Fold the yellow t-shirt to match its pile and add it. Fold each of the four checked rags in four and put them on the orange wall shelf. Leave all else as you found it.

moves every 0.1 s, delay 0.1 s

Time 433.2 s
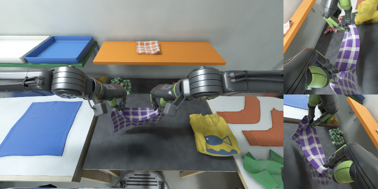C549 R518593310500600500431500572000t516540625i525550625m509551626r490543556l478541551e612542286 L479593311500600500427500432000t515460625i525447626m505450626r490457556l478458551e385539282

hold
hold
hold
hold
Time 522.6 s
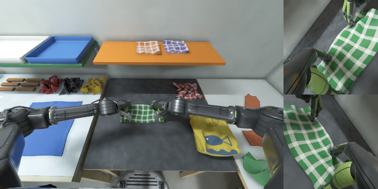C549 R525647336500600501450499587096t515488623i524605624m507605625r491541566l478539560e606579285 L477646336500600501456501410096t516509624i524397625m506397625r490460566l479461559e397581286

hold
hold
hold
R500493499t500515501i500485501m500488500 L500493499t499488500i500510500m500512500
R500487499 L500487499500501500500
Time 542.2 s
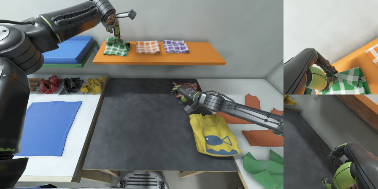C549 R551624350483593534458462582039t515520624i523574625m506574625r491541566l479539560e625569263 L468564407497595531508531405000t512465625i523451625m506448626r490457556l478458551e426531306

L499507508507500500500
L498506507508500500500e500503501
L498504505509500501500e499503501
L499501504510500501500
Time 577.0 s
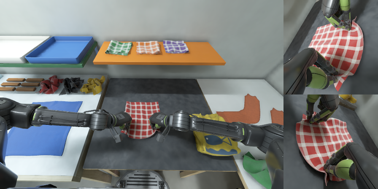C549 R519647313500600500431501572000t515547625i524550625m506547624r490540559l479540554e610588275 L480646314500600500428500430000t514464626i524453625m505451626r490460561l479460555e392569287

R501502499t502523490m499492495r500500498 Ll500500498
R501498499t501511495i499499499m500501498r500500501l500500501 Lr500499497l500500498
R501493498t500489500i501513500m500517501r500500502l500499504 Ll500499498
R501489499t499476500i501524500m501526501r500500506l500499503
R501488498t499473501i499521500m500525502 Lr500499499l500499499
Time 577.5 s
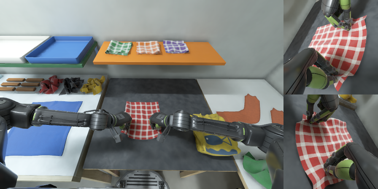C549 R519645313501600499431501572007t516539624i525562626m507561625r491540561l478539556e610587275 L480646313500600500428500430000t514464626i524453625m505451626r490459557l479459552e392569287

R500492498t499477500i499515500m500517501r500500504l500500502 Ll500499499
R501496498m499507500 Lr499499499
R503496495501500501500r500500502 Lr499499499
R506495491502500502500l501500502
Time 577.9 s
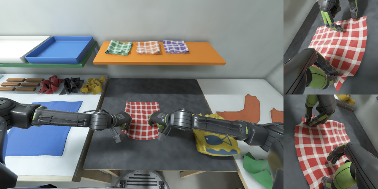C549 R520642312501600500431501572044t515518624i524577626m506577625r491540565l478539558e611586274 L480646313500600500428500430000t514464626i524453625m505451626r490458557l478458551e392569287

R506497491 Lr500499499
R505500495501500500500
hold
hold
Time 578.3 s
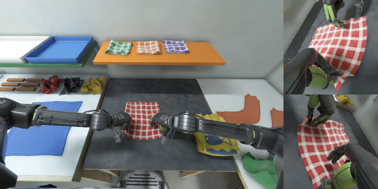C549 R522642310499600502431498572046t515517624i524577626m506577625r491540566l479539559e614586272 L479646314500600500428500430000t514464626i524453625m505451626r490457556l478458551e392569287

hold
hold
R500499499
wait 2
R498503498499500500500
R496507497499500499500
R496508497499500498500
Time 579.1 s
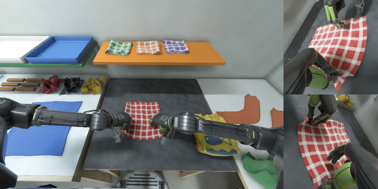C549 R521643309500600501431499572046t515517624i524577626m506577625r491540566l479539559e613587272 L480646313500600500428500430000t514464626i524453625m505451626r490457556l478458551e392569287

R497508497499500498500
R498508498498500499500
R499508499498500499500
R499505500
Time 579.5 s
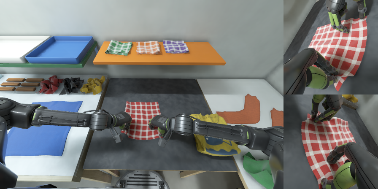C549 R520647309501600498431502572045t515517624i524576625m506577625r491540566l479539559e611589273 L480646314500600500428500430000t514464626i524453625m505451626r490457556l478458551e392569287

Rm500501500
Ri500502500
hold
Rt500505500i500496500m500496500
R502503499500500499500
R502503499500500500500t500505500
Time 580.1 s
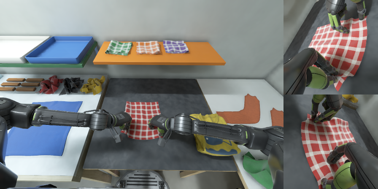C549 R520647309501600499430501572039t515520624i524574625m506574625r491540566l479539559e611589273 L480646314500600500428500430000t514464626i524453625m505451626r490457556l478458551e392569287

R501503498t500504500i500496500m500496500
R500503499t500504500i500496500m500496500
Rt500504500i500496500m500496500
R500503500t500504500i500496500m500496500
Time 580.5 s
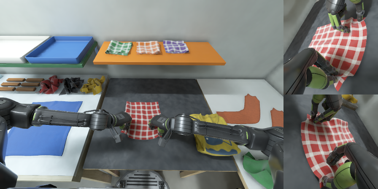C549 R520647309500600499430501572033t515523624i524571625m506570625r491540566l479539559e611589273 L480646314500600500428500430000t514464626i524453625m505451626r490457556l478458551e392569287

R499503500t500504500i500496500m500496500
R499503500t500504500i500496500m500496500
R500503500t500505500i500496500m500496500
R500503501t500505500i500496500m500496500
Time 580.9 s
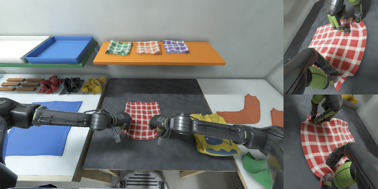C549 R519647310501600499430501572024t515527625i524566625m506565625r491540566l479539559e610589274 L480646314500600500428500430000t514464626i524453625m505451626r490457556l478458551e392569287

R500503501t500505500i500496500m500496500
R500503501t500505500i500496501m500496501
R500503500t500505499i500496500m500496500
R500503500t500505500i500495500m500495500
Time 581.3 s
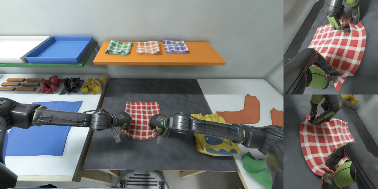C549 R519647311501600499430501572015t515531625i524562626m506560625r491540566l479539559e610589274 L480646314500600500428500430000t514464626i524453625m505451626r490457556l478458551e392569287

R500503500t500505500i500494500m500495500
R500503500m500495500
R500503500t500505500i500494500m500495500
R500504499t500505500i500494500m500495500
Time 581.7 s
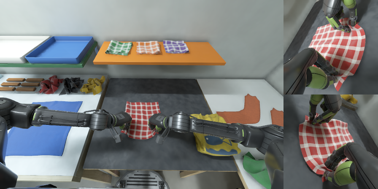C549 R518647312501600499430501572005t515536625i524557626m506555625r491540566l479539559e609590275 L480646314500600500428500430000t514464626i524453625m505451626r490457556l478458551e392569287

R500504499t500505500i500493500m500495500
R500504499t500506500i499493499m500494500
Ri499497499m500498499
Rt501514495i498493497m499494496r500500498l500500499
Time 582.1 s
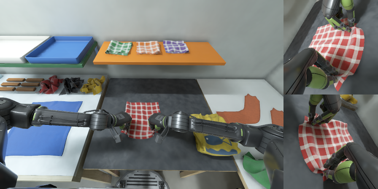C549 R517646312501600499430501572000t515537626i524551626m506551627r491540566l479539559e609590275 L480646314500600500428500430000t514464626i524453625m505451626r490457556l478458551e392569287

Rt502524491i497489496m499489494r500500497l500500497
Rt503529488i496488495m499486493
Rr500500497l501500497
Rr500500497
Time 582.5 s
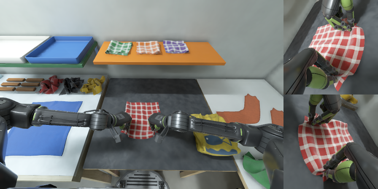C549 R517647312501600499430501572000t514539626i523550626m504550626r491540563l479539557e608590275 L480646314500600500428500430000t514464626i524453625m505451626r490457556l478458551e392569287

Rl501501498
Rr499500497l500500498
Rt504527489l500500498 L500501499t504470488
R501502500t504526490m503491495r500500497l500500498e501498501 L500499499t503471489i496510496
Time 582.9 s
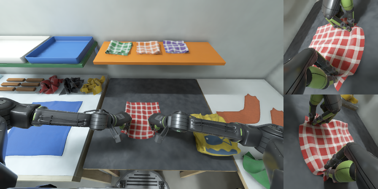C549 R517647312501600499430502572000t514540625i522551626m502548625r490539559l479539553e608590275 L480646314500600500428500430000t514464626i524453625m505451626r490457556l478458551e392569287

R501499500t504525490i498488495r500501498l500501498e501497501 L500497498t503472489m500512493
R501495499501501500500t504524490r500501498e502497501 L500492498
R500490498i498488495l500501499e502496501 L501488498t503472490i496509496
R500486498r500501499l500501499e502495502 L501486498t504473490
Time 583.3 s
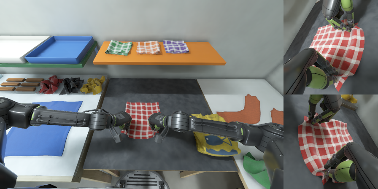C549 R518645311501600499431501572000t515540625i523551626m504549626r490540557l479541552e609588276 L480644313500600500428500430000t513464626i524453625m504451626r490457556l478458551e391567287

R500485499 L502486498t504473490m501511494
R500486499t502523491r500501499l500501499 L501487498
R500486500501499501500r499501499 L501486498
R500487500r499502499 L500486499
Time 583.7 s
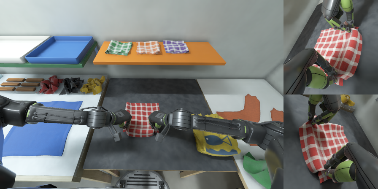C549 R518638312500600500431500572000t515540625i523551626m504549626r490542556l478542551e610586276 L480637312500600500428500430000t514464626i522453625m508451626r490457556l478458551e391564287

R500487499 L500486499
R500488498 L501488499
R500491499 L501491499
R500494499 L500495499
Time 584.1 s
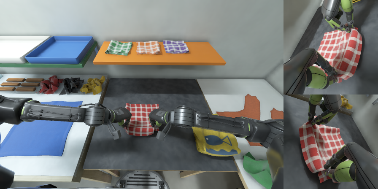C549 R518635311500600500431500572000t515540625i523551626m504549626r490543556l478542551e610584277 L480633312500600500428500430000t514464626i522453625m508451626r490457556l478458551e390562287

R500497499
L500499499
hold
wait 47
R500494499 L500494499e499494501
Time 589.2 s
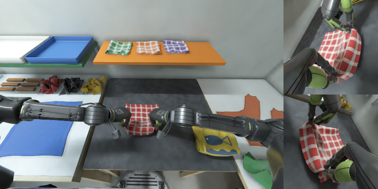C549 R518634311500600500431500572000t515540625i523551626m504549626r490543556l478542551e610584277 L480633312500600500428500430000t514464626i522453625m508451626r490457556l478458551e390562287

R499488499 L500488498e501490502
R499482499 L501482498
R499478498 L501478498
R499475498 L501475498
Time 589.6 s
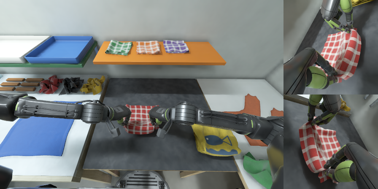C549 R517626311500600500431500572000t515540625i523551626m504549626r490543556l478542551e610581279 L480625312500600500428500430000t514464626i522453625m508451626r490457556l478458551e389557287

R499475498 L501475498
R499475498 L501475498
R500475498 L501475498
R499475498 L501475498
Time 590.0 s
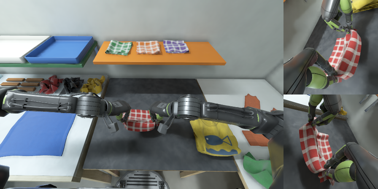C549 R517617311501600500431500572000t515540625i523551626m504549626r490543556l478542551e610577282 L481616311500600500428500430000t514464626i522453625m508451626r490457556l478458551e389551287

R499475498e499484508 L500475498e499483497
R500475498e499484507 L500475499e499482498
R500475498 L500475498
R500476498 L501476498
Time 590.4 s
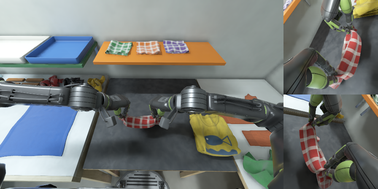C549 R517606310501600500431500572000t515540625i523551626m504549626r490543556l478542551e610571285 L481605311500600500428500430000t514464626i522453625m508451626r490457556l478458551e388544285

R500476499 L501476498
R500475499 L500475499
R499476498 L500475499
R500480498 L500480499
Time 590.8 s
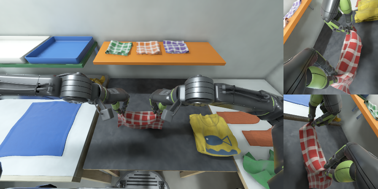C549 R517597310501600500431500572000t515540625i523551626m504549626r490543556l478542551e609566287 L481596311500600500428500431000t514464626i522453625m508451626r490457556l478458551e387539284

R500485499 L500486499
R500492499 L501492499
hold
hold
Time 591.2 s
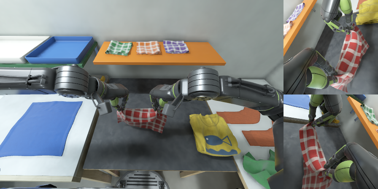C549 R517593310501600500431500572000t515540625i523551626m504549626r490543556l478542551e608564288 L481592311499600500428500430000t514464626i522453625m508451626r490457556l478458551e387537284

hold
hold
hold
hold
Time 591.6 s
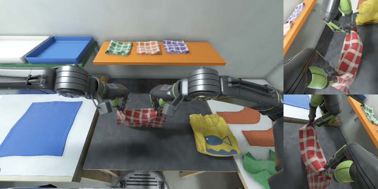C549 R517593310501600500431500572000t515540625i523551626m504549626r490543556l478542551e608564288 L481592311499600500428500430000t514464626i522453625m508451626r490457556l478458551e387537284

hold
hold
hold
hold
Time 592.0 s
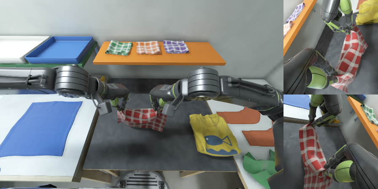C549 R517593310501600500431500572000t515540625i523551626m504549626r490543556l478542551e608564288 L481592311499600500428500431000t514464626i522453625m508451626r490457556l478458551e387537284

hold
hold
hold
hold
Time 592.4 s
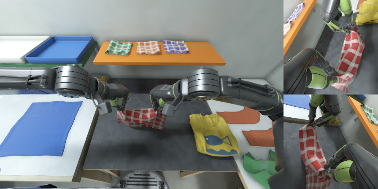C549 R517593310501600500431500572000t515540625i523551626m504549626r490543556l478542551e608564288 L481592311499600500428500431000t514464626i522453625m508451626r490457556l478458551e387537284

hold
hold
hold
hold
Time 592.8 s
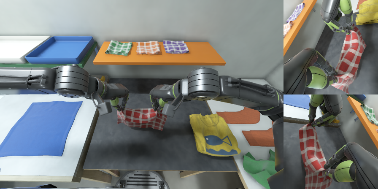C549 R517593310501600500431500572000t515540625i523551626m504549626r490543556l478542551e608564288 L481592311499600500428500431000t514464626i522453625m508451626r490457556l478458551e387537284

hold
hold
hold
hold
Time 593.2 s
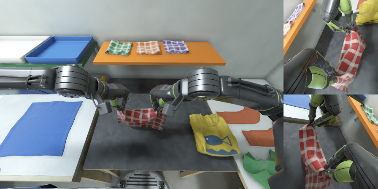C549 R517593310501600500431500572000t515540625i523551626m504549626r490543556l478542551e608564288 L481592311499600500428500431000t514464626i522453625m508451626r490457556l478458551e387537284

hold
L500500499
R500503501 L500503501
R501508505 L500507504
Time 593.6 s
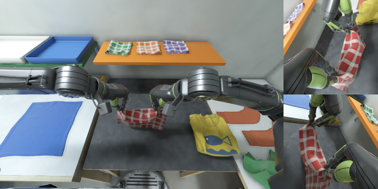C549 R517594311501600500431500572000t515540625i523551626m504549626r490543556l478542551e608564288 L481593312499600500428500430000t514464626i522453625m508451626r490457556l478458551e388538284

R501512508 L500512508e502504503
R501515511 L500516511
R501516512 L500516513
R501514514 L500514513
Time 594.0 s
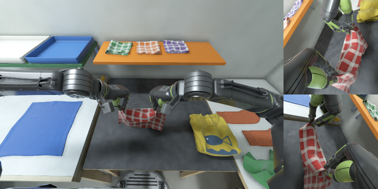C549 R517601316501600500431501572000t515540625i523551626m504549626r490543556l478542551e609568287 L481600317499600500428499431000t514464626i522453625m508451626r490457556l478458551e388540285

R501513515 L500513514
R500512516 L500512516
R500512516 L500512517
R501511517 L501511517
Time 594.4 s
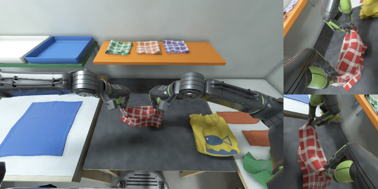C549 R517606322501600500431501572000t515540625i523551626m504549626r490543556l478542551e608571287 L481605323499600500428500431000t514464626i522453625m508451626r490457556l478458551e390543288

R501510518e499502501 L501511517
R501511518e497502502 L500510518
R501511518e497503502 L500511518
R501511517 L500511517
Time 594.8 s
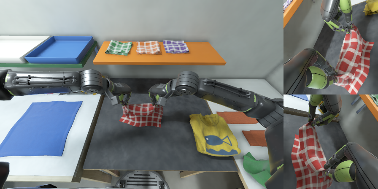C549 R517611331501600500431501572000t515540625i523551626m504549626r490543556l478542551e606572288 L481610331500600500428500431000t514464626i522453625m508451626r490457556l478458551e393546290

R500511516 L500511516
R500512516 L501512516e508504507
R501512516 L500512516e508504507
R501513516 L500512516e508505507
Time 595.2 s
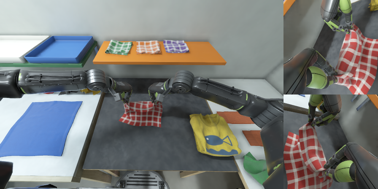C549 R518617339501600500431501572000t515540625i523551626m504549626r490543556l478542551e604574289 L481616340499600500428500431000t514464626i522453625m508451626r490457556l478458551e396548293

R500512516 L501512516
R501514516 L500514516
R501512516 L500512516
R501511516 L500512516
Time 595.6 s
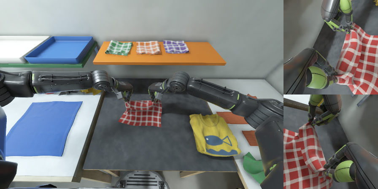C549 R518623346501600500430501572000t515540625i523551626m504549626r490543556l478542551e601576290 L481622347500600500428500431000t514464626i522453625m508451626r490457556l478458551e399551296

R501510516 L501511516
R501510517 L500510517
R500510518500500501500 L500509518
R501509518 L500508518
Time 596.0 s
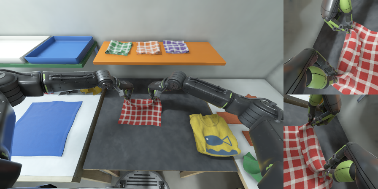C549 R518627354501600500430501572000t515540625i523551626m504549626r490543556l478542551e597578292 L481626354500600500428500430000t514464626i522453625m508451626r490457556l478458551e403554298

R500506514 L501506514
R500503510 L500503510
R500501505 L500501505
hold
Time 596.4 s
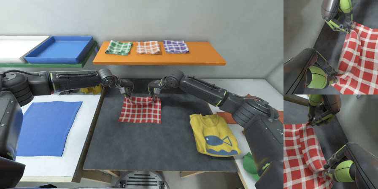C549 R518630358500600500430500572000t515540625i523551626m504549626r490543556l478542551e595579293 L481629359500600500428500430000t514464626i522453625m508451626r490457556l478458551e406555300

R501499498501501500500
hold
R500499499
hold
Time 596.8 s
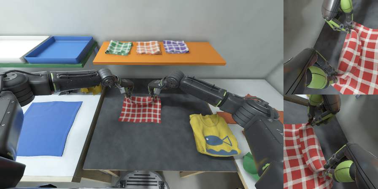C549 R518630358500600500431500572000t515540625i523551626m504549626r490543556l478542551e595579293 L481629359500600500428500430000t514464626i522453625m508451626r490457556l478458551e406555300

hold
hold
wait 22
R500499496499500499500 L500499495e501497501
R499499492 L500499492499500501500
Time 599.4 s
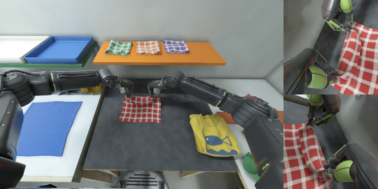C549 R518630358501600500431501572000t515540625i523551626m504549626r490543556l478542551e595579293 L481629359500600500428500430000t514464626i522453625m508451626r490457556l478458551e406555300

R498499487498500499500 L499499489498501502500
R498500484498501498500 L499500487498501502500
R498502483497501497500 L499502485498501502500
R498502484497501497500 L499502485497501503500
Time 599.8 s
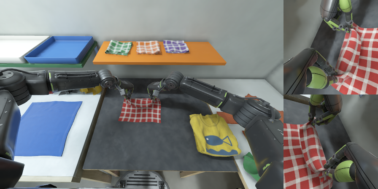C549 R517630352504600497432505573000t515540625i523551626m504549626r490543556l478542551e596579292 L481629354497600497427496431000t514464626i522453625m508451626r490457556l478458551e405554299

R498502485497501497500 L499502486497501503500
R498503485496501497500e498497502 L500503486496501504500
R498505485496500497500 L500505485496501504500
R498506485496500496500 L500506486496501504500
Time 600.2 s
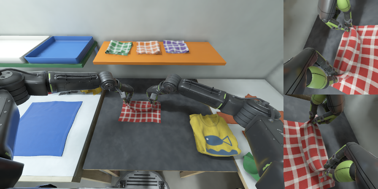C549 R517633345509599491433513573000t515540625i523551626m504549626r490543556l478542551e596578293 L480632347491599491427487433000t514464626i522453625m508451626r490457556l478458551e405553300

R497508485495501496500 L499508486496501504500
R497508487496501496500 L500508487496500504500
R498509488496500496500 L499509488496500504500
R499509488496500497500 L499509489497500504500
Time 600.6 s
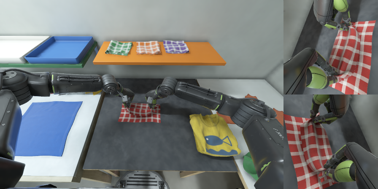C549 R516636340514598485435520573000t515540625i523551626m504549626r490543556l478542551e593580293 L480635343485598486427480434000t514464626i522453625m508451626r490457556l478458551e407554300

R499510489496500497500 L500511489497500504500
R499511490497500497500 L500511489497500504500
R499510492498500497500 L500509492498500503500
R499507494498500498500 L500506495499500502500
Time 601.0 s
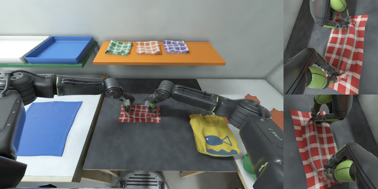C549 R516641336518596481436526572000t515540625i523551626m504549626r490543556l478542551e592582294 L479640338480596482429473435000t514464626i522453625m508451626r490457556l478458551e408556301

R499503496 L500503497499500501500
hold
hold
hold
R501500499501500501500 L501500499501500499500
